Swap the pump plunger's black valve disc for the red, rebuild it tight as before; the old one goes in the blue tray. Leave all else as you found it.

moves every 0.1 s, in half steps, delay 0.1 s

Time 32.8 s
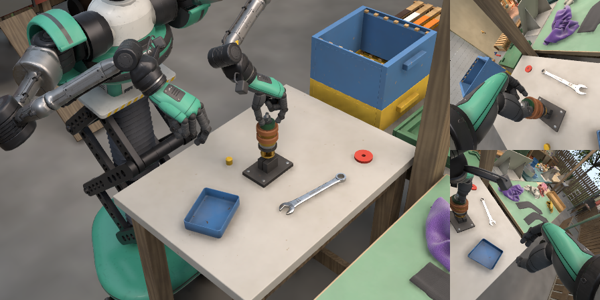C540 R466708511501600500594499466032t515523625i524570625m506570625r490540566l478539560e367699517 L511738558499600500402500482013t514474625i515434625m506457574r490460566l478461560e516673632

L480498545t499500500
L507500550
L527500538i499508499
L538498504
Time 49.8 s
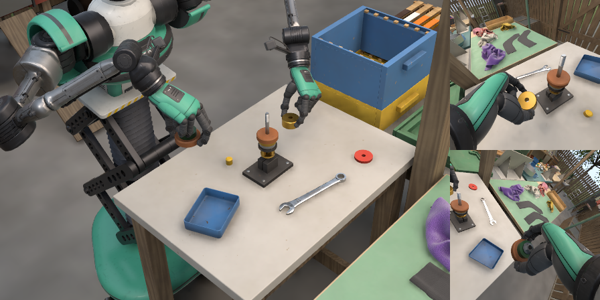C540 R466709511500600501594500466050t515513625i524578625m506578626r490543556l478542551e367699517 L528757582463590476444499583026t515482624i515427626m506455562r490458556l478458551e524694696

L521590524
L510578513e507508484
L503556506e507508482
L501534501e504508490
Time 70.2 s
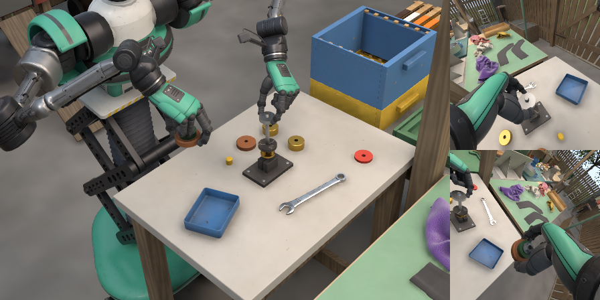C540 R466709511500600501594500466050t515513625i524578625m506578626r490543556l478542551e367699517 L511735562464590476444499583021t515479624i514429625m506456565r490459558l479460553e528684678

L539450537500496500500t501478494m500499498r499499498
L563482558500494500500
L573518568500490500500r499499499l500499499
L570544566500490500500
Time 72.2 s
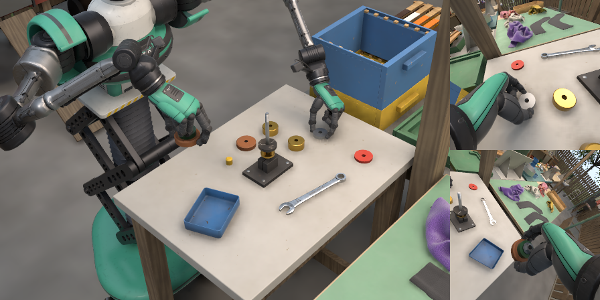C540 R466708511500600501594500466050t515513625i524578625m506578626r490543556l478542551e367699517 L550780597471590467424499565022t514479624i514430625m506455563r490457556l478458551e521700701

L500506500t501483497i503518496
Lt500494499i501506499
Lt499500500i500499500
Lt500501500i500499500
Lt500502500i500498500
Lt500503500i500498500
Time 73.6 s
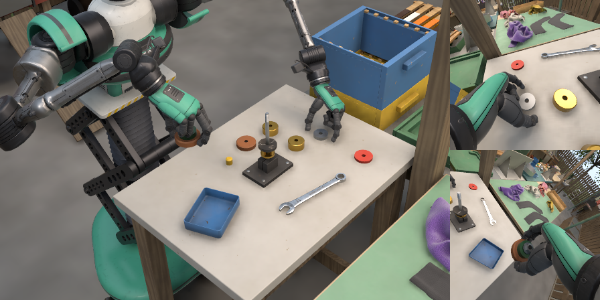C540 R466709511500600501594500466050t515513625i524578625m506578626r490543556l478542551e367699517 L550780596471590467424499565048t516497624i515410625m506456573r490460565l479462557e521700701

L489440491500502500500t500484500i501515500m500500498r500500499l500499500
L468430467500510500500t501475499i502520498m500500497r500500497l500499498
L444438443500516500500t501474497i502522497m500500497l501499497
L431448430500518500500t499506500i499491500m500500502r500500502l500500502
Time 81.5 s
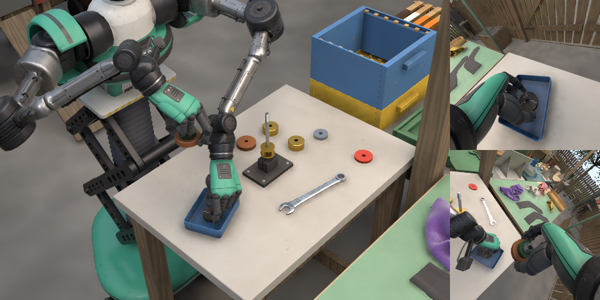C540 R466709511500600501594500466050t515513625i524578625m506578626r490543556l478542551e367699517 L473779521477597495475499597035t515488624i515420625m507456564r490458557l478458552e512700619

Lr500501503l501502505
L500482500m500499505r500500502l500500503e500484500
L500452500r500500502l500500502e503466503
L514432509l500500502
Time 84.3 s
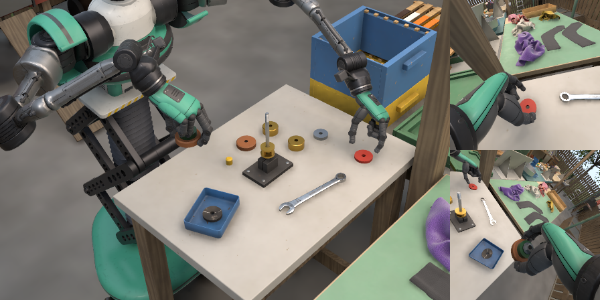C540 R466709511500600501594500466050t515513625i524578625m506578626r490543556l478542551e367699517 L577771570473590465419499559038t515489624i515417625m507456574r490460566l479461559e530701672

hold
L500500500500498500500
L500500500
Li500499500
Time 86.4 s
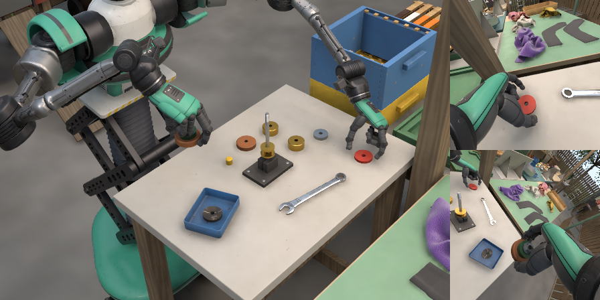C540 R466709511500600501594500466050t515513625i524578625m506578626r490543556l478542551e367699517 L576777570474590464419499558044t516494623i516415620m507456574r490460566l479461559e530704670

L501518501t499498496i499501498
L500520503t500495498i500504499r500500499
L500518500t500499497i500500499r501500500
L499516499t500497500i501504499r500500499
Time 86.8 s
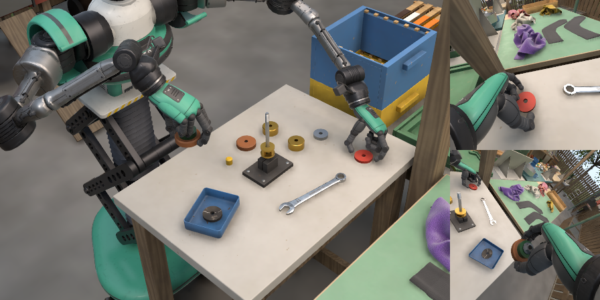C540 R466709511500600501594500466050t515513625i524578625m506578626r490543556l478542551e367699517 L576782570474590464419499558038t515489616i515417616m507456574r490460566l479461559e529706669

L497516500t500493500i501507499m500500497r500500497l500500498
L499514501t500490499i501509498l501500497
Lt499493499i500505498m500500497r500500497
Lt498498500i499498499m500500497r500500497l501499497
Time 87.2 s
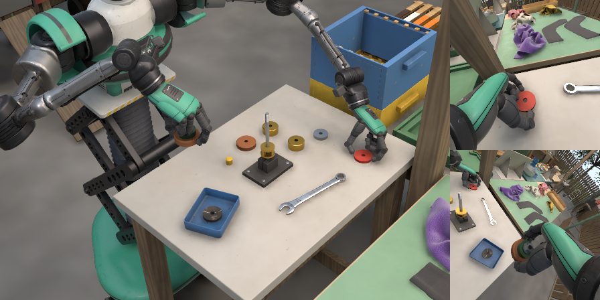C540 R465708512501600500594500466050t515513625i524578625m506578626r490543556l478542551e367699517 L576782570474590464419499558031t517486614i516424615m507456572r490460564l479461558e529707669

Lt497501500i499496500m500500497
Li500496500m500500497r500499498
Lt498499499i500498499m500500499
Lt498495499i500503499r500499500
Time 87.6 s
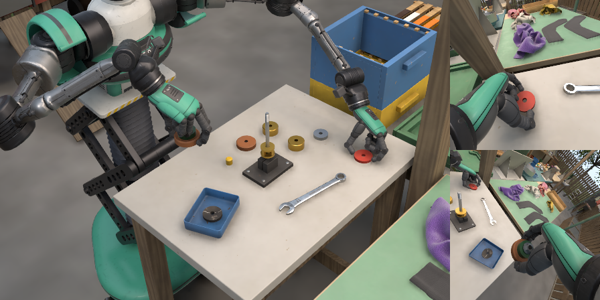C540 R465709511500600501594500466050t515513625i524578625m506578626r490543556l478542551e367699517 L576783570474589464419499558032t517487613i515423613m507456568r490460561l479460555e529707668

Lt499490498i501508497m500500499r500499499l500499499
Lt498489498i501509497m500500497r500499498l500499498
L500506500r500499497
L500494500t498491498m500500497l500500498
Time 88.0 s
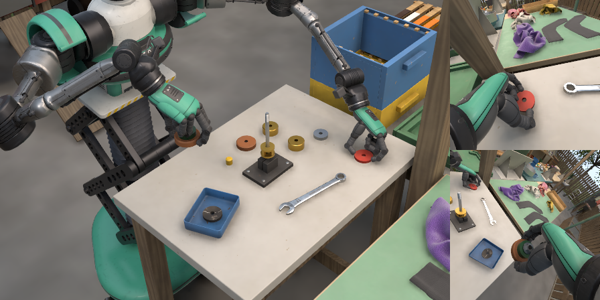C540 R466709511500600501594500466050t515513625i524578625m506578626r490543556l478542551e367699517 L576783570474590464419499558029t518484611i516425611m507456567r490459560l479459554e529707668

Rm500491498 L500478500i501506498m500499498r499499498e503480503
L492450500500502500500t500492498m500499498r499499498l500499498
L479430498500504500500
L453426495500508500500r500499499l500499499
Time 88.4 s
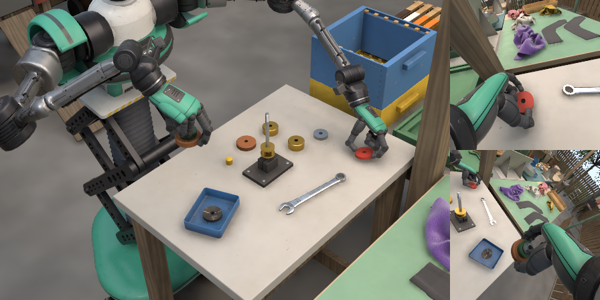C540 R466709511500600501594500466050t515513625i524578625m506578626r490543556l478542551e367699517 L576779569473590465419499558026t516482611i516426610m507455564r490458557l479459552e530704670

L427434491500512500500
L415440488500512500500t501493498i501506498
L414442487500514500500
L414442487500514500500e496472518
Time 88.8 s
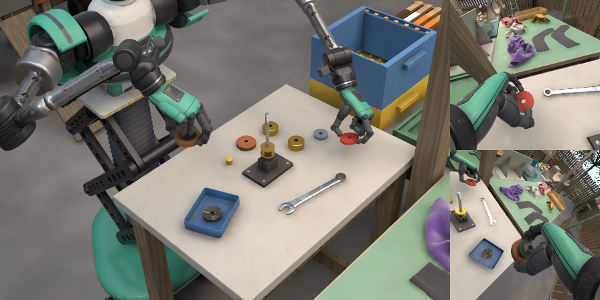C540 R466708511500600501594500466050t515513625i524578625m506578626r490543556l478542551e367699517 L562764568472590466423500564027t516482610i516425610m507455563r490457556l478458551e529697677

L412440488501514501500
L412440488501514501500
L411442487500514503500
L412442488499514501500
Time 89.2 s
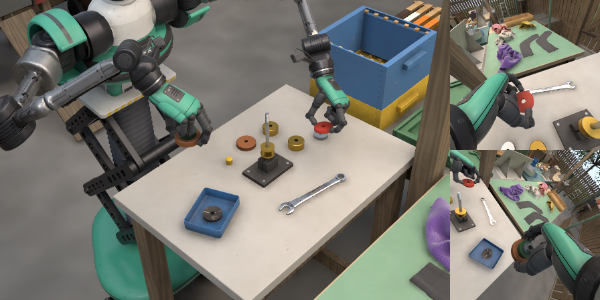C540 R466709511500600501594500466050t515513625i524578625m506578626r490543556l478542551e367699517 L544752566469590469429499571027t516482610i516426610m507455563r490457556l478458551e528692681

L414442487500514500500
L414442487501514501500e500474494
L414442487501514501500e499472490
L415446488500514500500e499478490
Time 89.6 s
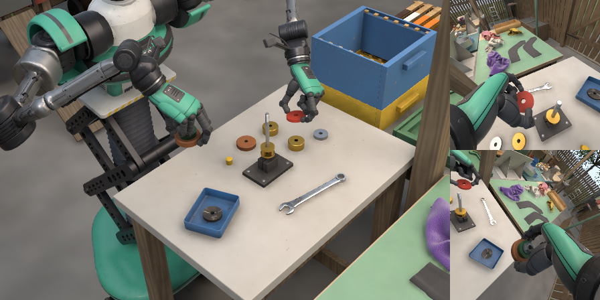C540 R466709511500600501594500466050t515513625i524578625m506578626r490543556l478542551e367699517 L526740563466590472437500577027t516482610i516426610m507455563r490457556l478458551e528688681

L422452490500514500500e499478487
L449486494
L479514498t502493498i500505498
L497522500
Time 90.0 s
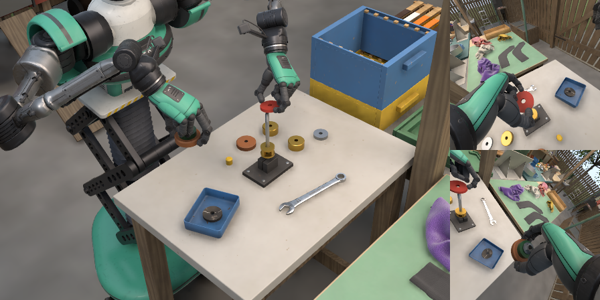C540 R466708511500600501594500466050t515513625i524578625m506578626r490543556l478542551e367699517 L510731562464590476443500582027t516482610i516426610m507455563r490457556l478458551e527683679

L500510500
L500502500499502501500
Lt500490494i501509495
hold
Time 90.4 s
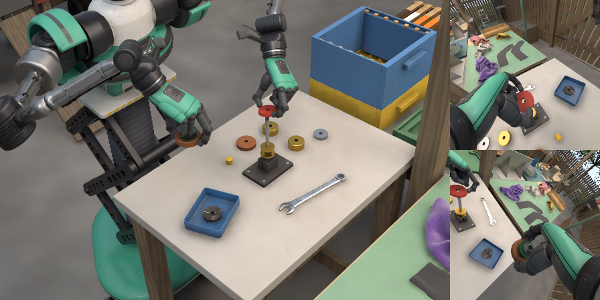C540 R466709511500600501594500466050t515513625i524578625m506578626r490543556l478542551e367699517 L510734562463590476444499583027t518482610i516425610m507455563r490457556l478458551e528685678

hold
L499496499504498501500
L497492497507500501500
L497490497507500501500
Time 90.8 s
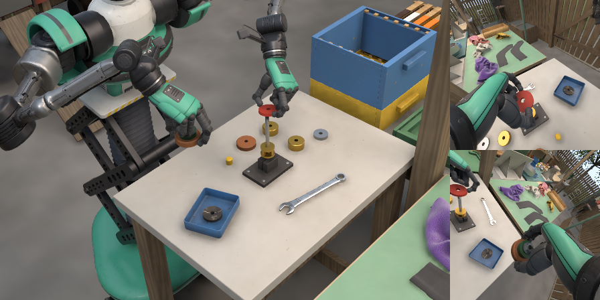C540 R466709511500600501594500466050t515513625i524578625m506578626r490543556l478542551e367699517 L510734562462590477444498583027t518482608i516425608m507455563r490457556l478458551e528684678

L497490497507500501500
L497490497507500501500
L499492499508500500500
L499500499
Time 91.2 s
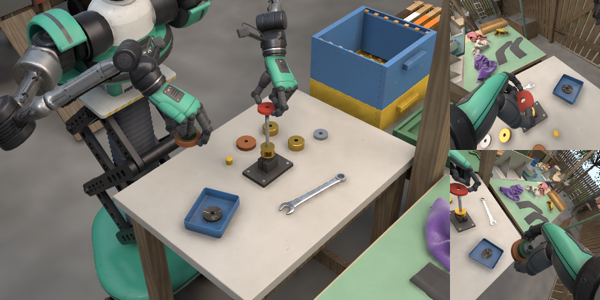C540 R466709511500600501594500466050t515513625i524578625m506578626r490543556l478542551e367699517 L509732561462590481444493582027t518482608i516425608m507455563r490457556l478458551e528683675

L499506499503500500500
L500506500501500501500
L499504501
hold
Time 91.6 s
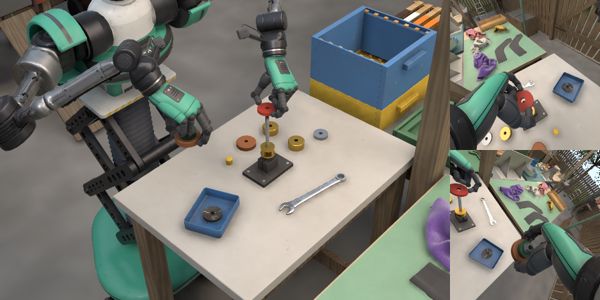C540 R466709511500600501594500466050t515513625i524578625m506578626r490543556l478542551e367699517 L509733561461591484444490582027t518482608i516425608m507455563r490457556l478458551e528682674

hold
hold
L500500500501500499500
L500502500503500497500
L500502500503500497500
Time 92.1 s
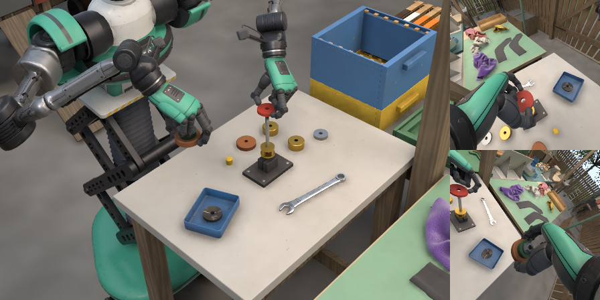C540 R466709511500600501594500466050t515513625i524578625m506578626r490543556l478542551e367699517 L509733561462591485444490582027t518482608i516425608m507455563r490457556l478458551e528682673

L500502500
L500504500501500499500
L499508501501500499500
L499510501501500499500
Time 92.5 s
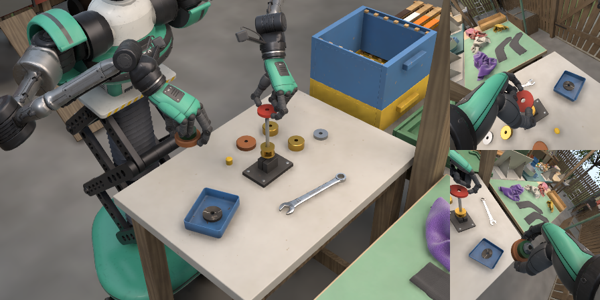C540 R466709511500600501594500466050t515513625i524578625m506578626r490543556l478542551e367699517 L509734561463592486444490582027t518482608i516425608m507455563r490457556l478458551e528682673

L499510501
L500508500
L500504500
hold
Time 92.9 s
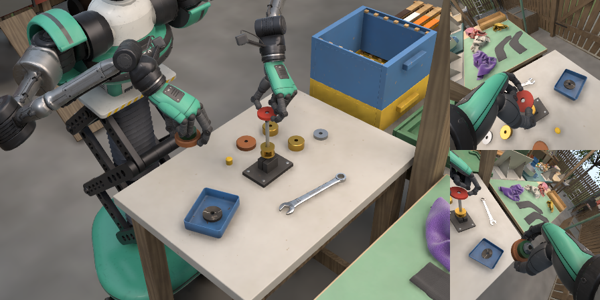C540 R466709511500600501594500466050t515513625i524578625m506578626r490543556l478542551e367699517 L509736561463592486444489582027t518482608i516425608m507455563r490457556l478458551e528683672

hold
L499526501e500502494
L500554500
L500568500
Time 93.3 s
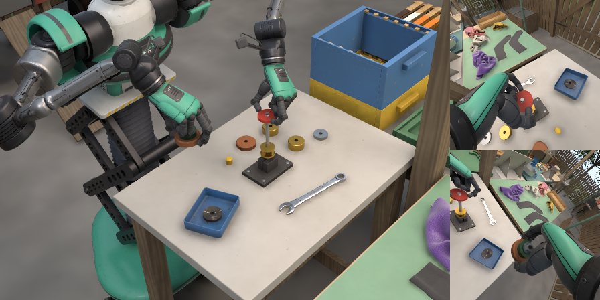C540 R466709511500600501594500466050t515513625i524578625m506578626r490543556l478542551e367699517 L509740561463592487444490582026t519482607i516425608m507455563r490457556l478458551e528683672

L501570501
L501572501
L501568501e503518486
L501554501
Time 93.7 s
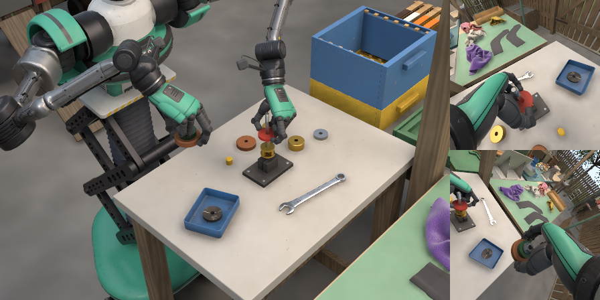C540 R466709511500600501594500466050t515513625i524578625m506578626r490543556l478542551e367699517 L509755561463592487444489582026t519481607i516425608m507455563r490457556l478458551e529688670

L501538501
L501520501
L501508501
hold
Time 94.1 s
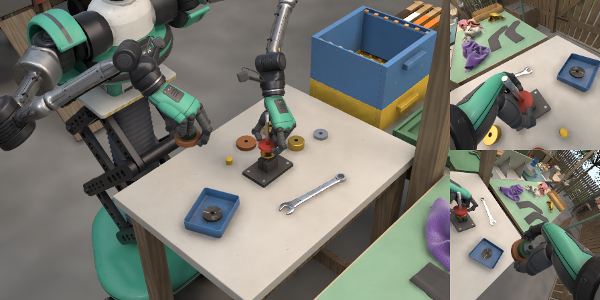C540 R466709511500600501594500466050t515513625i524578625m506578626r490543556l478542551e367699517 L509762561463592486444490582026t519482607i516425608m507455563r490457556l478458551e529690668

Lt498491498i501509498
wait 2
Lt499495499i501504499
Lt500499500i500499500
Lt499501500
Li500498500
Lt499503501i500497500
Lt500504502i499497501
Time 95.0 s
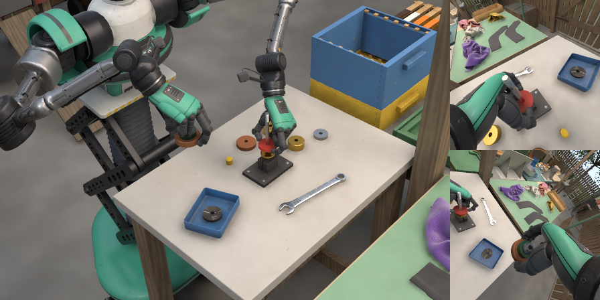C540 R466709511500600501594500466050t515513625i524578625m506578626r490543556l478542551e367699517 L509762561463592486444489582028t519483607i516424608m507455563r490457556l478458551e529690668

Lt498505504i499495504m500501504r500502503l501502502
Lm500502507r500503504l500501503
Lt497502502m500502508r500502506l501502506
Lt498500500i500500501m500500506
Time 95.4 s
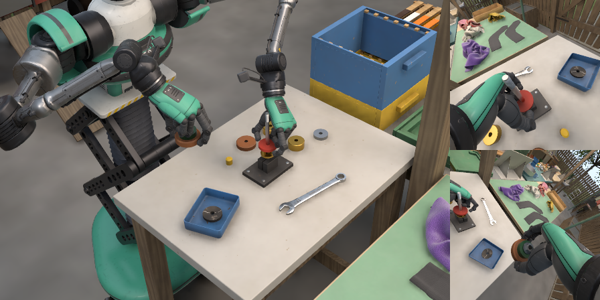C540 R466709511500600501594500466050t515513625i524578625m506578626r490543556l478542551e367699517 L509763561463592486444489582035t517488611i515418611m507457568r490459559l478459553e529691668

L511490506m500499504r500500503l500501502
L534474514m500499503r500500502l500500502
L559470529499498499500r500500502
L580484547497494500500r500500502l501501502
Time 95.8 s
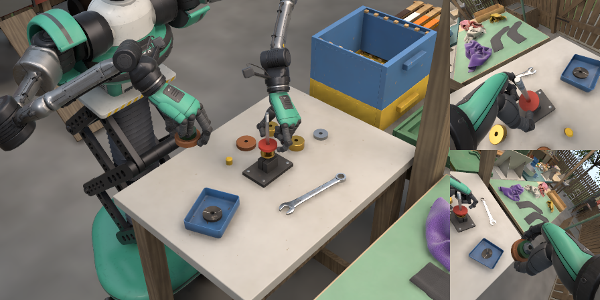C540 R466709511500600501594500466050t515513625i524578625m506578626r490543556l478542551e367699517 L514759563463592486444490582035t516488611i515419612m507456573r490460563l478460557e529690671

L587504563497490500500r500500502l500500502
L579522574494486500500r500500502e485518573
L572532578493482499500l500500501e480520579
L569534581492480497500e475524575
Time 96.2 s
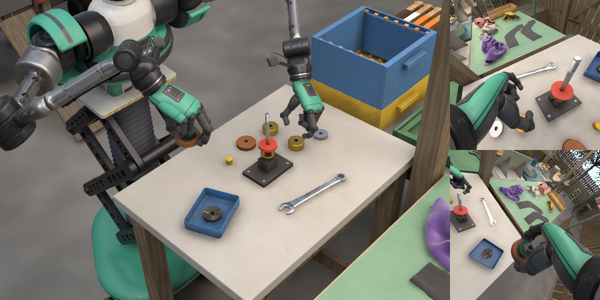C540 R466709511500600501594500466050t515513625i524578625m506578626r490543556l478542551e367699517 L531761576465591480437493577035t515488611i515419612m507456574r490460566l478461559e527693685

L569536581492480497500e473522569
L569538581492482500500
L558542567494484500500
L536546543496490499500
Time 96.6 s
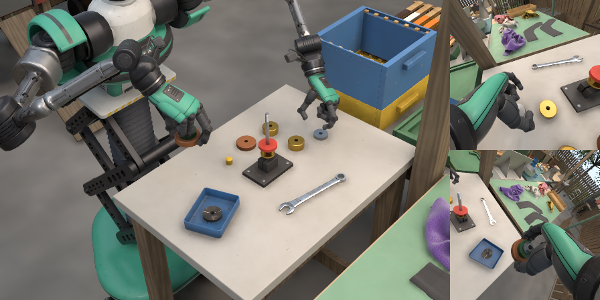C540 R466708511500600501594500466050t515513625i524578625m506578626r490543556l478542551e367699517 L546769592469590469426498568035t515488611i515419612m507456574r490460566l479461560e522697700

L518538521
L506522509500498500500
hold
L500500500
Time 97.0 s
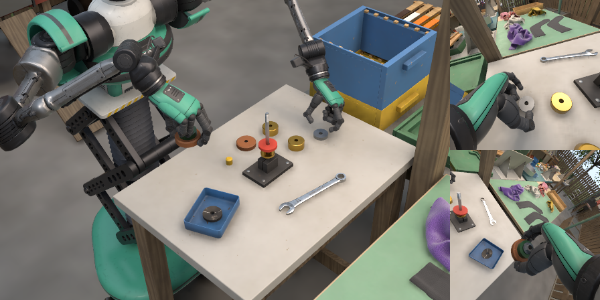C540 R466709511500600501594500466050t515513625i524578625m506578626r490543556l478542551e367699517 L550776596471590467424499565035t515488611i515419612m507456574r490460566l479461560e520700703

hold
hold
hold
L500520500t500499500i500501500
L501538499t500495499i500505499m500500499r500500499l500500499
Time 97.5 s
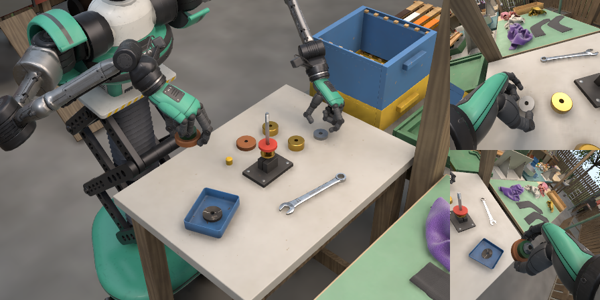C540 R466709511500600501594500466050t515513625i524578625m506578626r490543556l478542551e367699517 L550776596471590467424499565035t515488611i515419612m507456574r490460566l479461560e520700702

L500540500t500498500i500502500m499500500r500500499l501500500
L500530500t500495500i500505499m500500499r500500498l500500499
L500518500t500492499i501507498m500500497r500500497l501500497
Lt500491499i501509498
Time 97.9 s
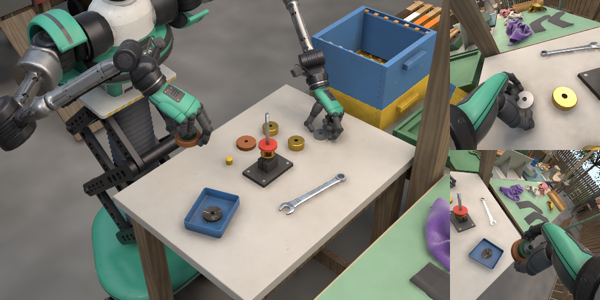C540 R466709511500600501594500466050t515513625i524578625m506578626r490543556l478542551e367699517 L550783596471590467424499565029t516484610i515423611m506456573r490460565l479461559e522701700

Lt500492498i501506498m500500497r500500497
Lt500493495i501506495m500500497r500500497l501499497
Lt500499497i500501497m500500497
L500502500t500502498i500498498m500500497r500500497l500500498
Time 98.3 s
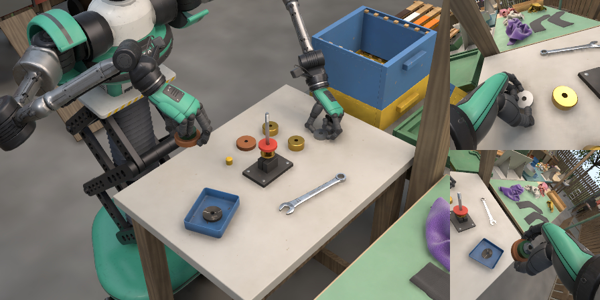C540 R466709511500600501594500466050t515513625i524578625m506578626r490543556l478542551e367699517 L550784596471590467424499565022t516479608i516428608m506456569r490460561l479460555e522701699

Lm500500499r500499500
Lm500500502r500499502l500500502
Lm500500504r500500504l500500503
Lt499504502i499496502m500500504l500500503
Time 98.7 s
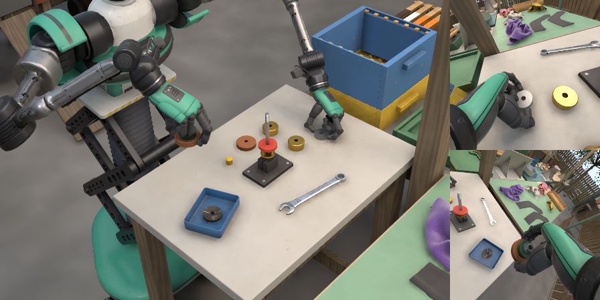C540 R466709511500600501594500466050t515513625i524578625m506578626r490543556l478542551e367699517 L550784596471590467424499565025t516481607i516425607m506456569r490459561l479460555e522701699

Lt499505502i499495502m500500505
Lr500500502l500500502
Lt499503501
Lt500497499i500503499r500500502l500500502
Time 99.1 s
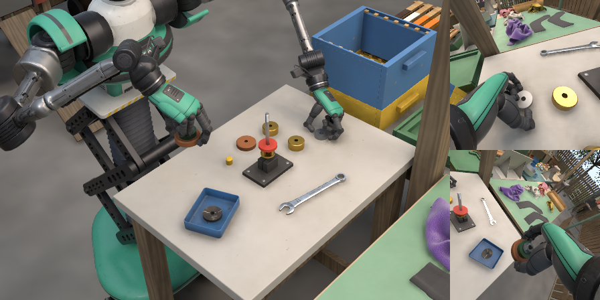C540 R466709511500600501594500466050t515513625i524578625m506578626r490543556l478542551e367699517 L550784596471590467424499565031t516485608i516422609m506456574r490460565l479461558e522701699

Lt500496498
hold
Lt500497499i500504499
Lt501496500i501505500
Li501505500
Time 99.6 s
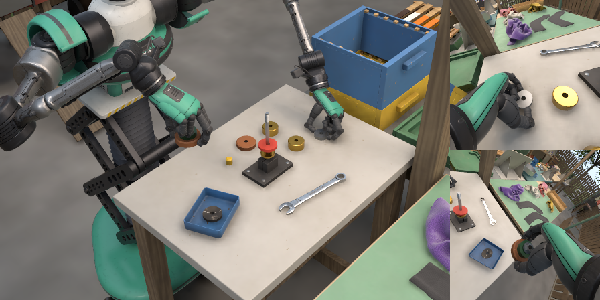C540 R466709511500600501594500466050t515513625i524578625m506578626r490543556l478542551e367699517 L550784596471590467424499565025t516481606i516425608m506456574r490460566l478461559e522701699

Lt500501500i500501500
Lt500497499i501504498m500500499r500500499l500500499
Lt500493498i501508497m500500497r500500497l500500497
Lt501489497i502510496l501500497
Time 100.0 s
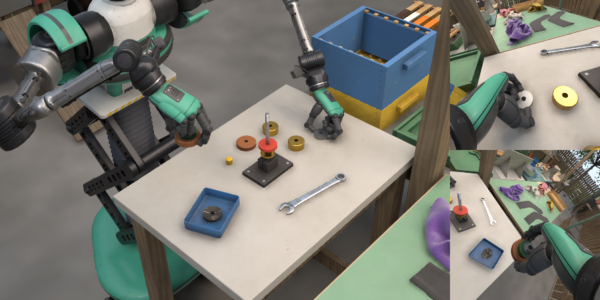C540 R466709511500600501594500466050t515513625i524578625m506578626r490543556l478542551e367699517 L550784596471590467424499565023t516480607i517428608m506456574r490460565l478461559e522701699

L500492500m500500497r500500497
L500478500t501488497i502511496m500500497r500500497l501499498
L497458497m500500497l501499498
L490436493500502500500m500500497r500500497l500500498
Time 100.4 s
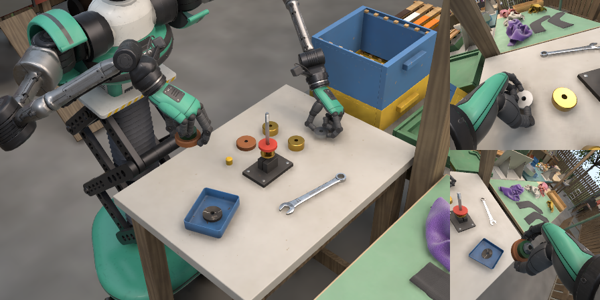C540 R466709511500600501594500466050t515513625i524578625m506578626r490543556l478542551e367699517 L550781596471590467424499565022t517479607i517428607m506456570r491460561l479460556e522701700

L475424480500504500500i501512496m500500497r500500497l500500498
L456424462500508500500
L444430452500510500500m500500497r499499498l500499498
L440432447500512500500
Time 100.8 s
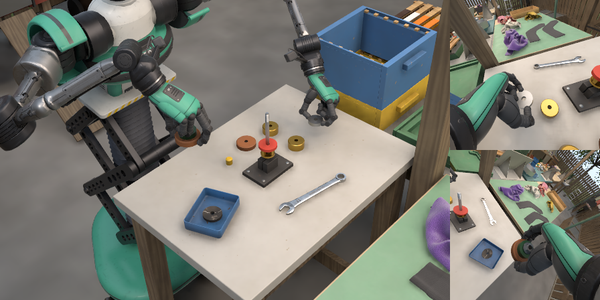C540 R466708511500600501594500466050t515513625i524578625m506578626r490543556l478542551e367699517 L543766590470590468427499568022t517479607i517428608m506456567r491460558l479460553e521699702

L438432446500512500500m500500497r499499498l500499498
L440430444500512500500
L440432447500512500500
L440432447500512500500m500499499r500498499
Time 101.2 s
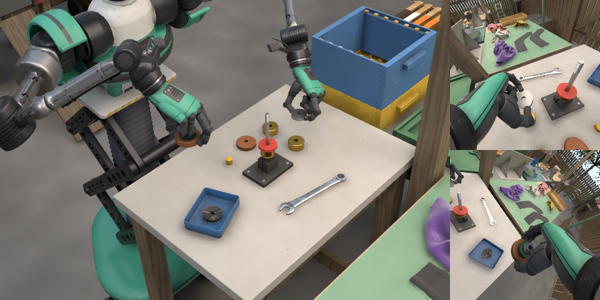C540 R466709511500600501594500466050t515513625i524578625m506578626r490543556l478542551e367699517 L530752579468590471433499574022t517479607i517428608m506456563r490459556l478459551e523696697

L438432446500512500500e516468453
L440432447500512500500e514462449
L441434449500512500500
L441438449500512500500
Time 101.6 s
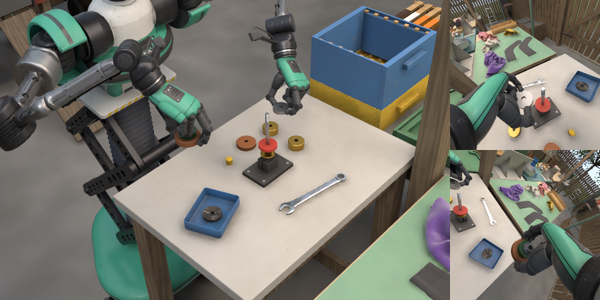C540 R466709511500600501594500466050t515513625i524578625m506578626r490543556l478542551e367699517 L517738568465590474439499580022t517479607i517428608m506455563r490457556l478459551e526689687

L455458460499508501500
L476498479499504501500
L493520496
L499514501
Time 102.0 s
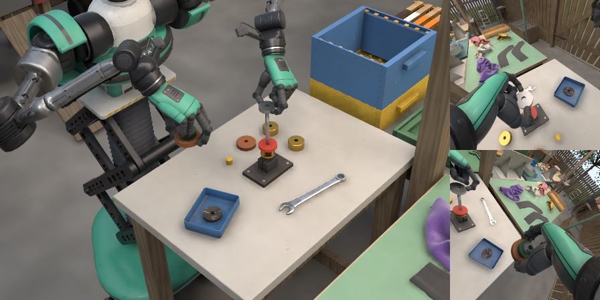C540 R466709511500600501594500466050t515513625i524578625m506578626r490543556l478542551e367699517 L509733561464590476443499582022t517479607i517428608m506455563r490457556l478459551e528686678

L499504501
L500500500
hold
hold
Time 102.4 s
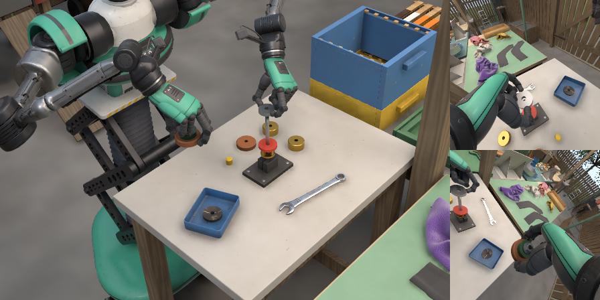C540 R466709511500600501594500466050t515513625i524578625m506578626r490543556l478542551e367699517 L509734561464590476443499582022t517479607i517428608m506455563r490457556l478459551e528686678

hold
L501504501
L501510501503500500500
L499512501
L499510501
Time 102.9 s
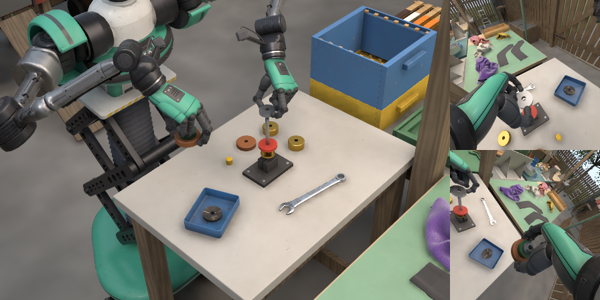C540 R466709511500600501594500466050t515513625i524578625m506578626r490543556l478542551e367699517 L510735561464590476443499582022t517479607i517428608m506455563r490457556l478459551e528687678

L500506500
L500502500
hold
hold
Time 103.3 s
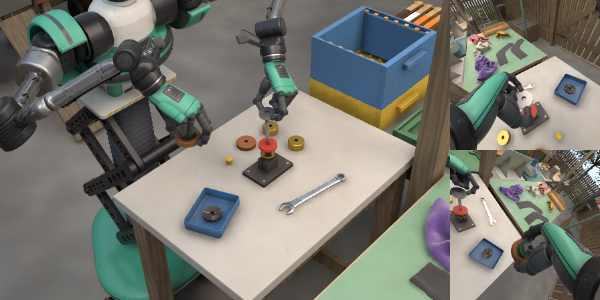C540 R466709511500600501594500466050t515513625i524578625m506578626r490543556l478542551e367699517 L510737561464590477443498582022t517479607i517428608m506455563r490457556l478459551e528687677

L499524501
L499550501
L500564500e503516492
L500564500e503516492
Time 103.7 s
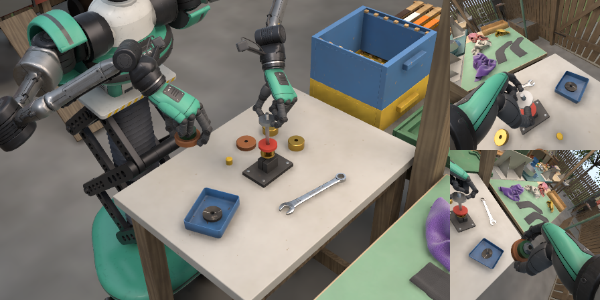C540 R466709511500600501594500466050t515513625i524578625m506578626r490543556l478542551e367699517 L509744561463590477444498583022t517479607i517428608m506455563r490457556l478459551e529689677

L499564501e503520492
L500566503e503524489
L500548500
L500532500
